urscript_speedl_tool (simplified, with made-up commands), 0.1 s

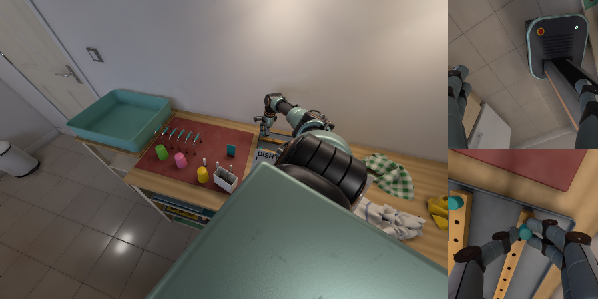R 243 674 666, 0 100 0, -8 0 100, 7, tips 0 -13 145, 12 12 146, -12 12 146. L -239 734 -217, 6 100 -1, 75 -4 66, 126, tips 0 75 145, 12 -74 147, -12 -74 147. Base. Head -50 51. Camera 1602, 0 78 63, 100 0 0

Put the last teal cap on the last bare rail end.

right: speedl(in_tool([0.005, 0.010, 0.037, 0.00, 0.00, 0.00]), a=5)
right: rq_move(255)
right: set_thumb([0.000, 0.000, 0.000])
right: set_index([0.000, 0.000, 0.000])
right: set_middle([0.000, 0.000, 0.000])
left: speedl(in_tool([0.000, 0.000, 0.000, 0.00, 0.00, 0.00]), a=5)
left: rq_move(0)
left: set_thumb([0.000, 0.000, 0.000])
left: set_index([0.000, 0.000, 0.000])
left: set_middle([0.000, 0.000, 0.000])
set_base([0.000, 0.000, 0.00])
set_head([0.00, 0.00])
